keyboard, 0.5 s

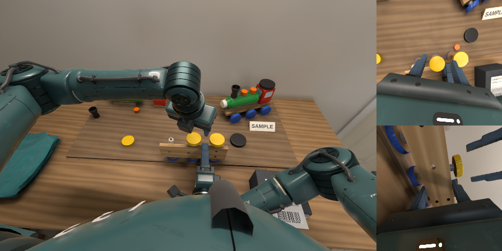R 50 467 292, 6 -1 100, 0 -100 -1, 59. L 22 379 323, 15 94 31, 91 0 -43, 59. Base. Head 10 49. Camera 529, 0 75 66, 100 0 0

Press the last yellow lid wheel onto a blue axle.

R> x10 L> a114 f4 w25 k8 j4
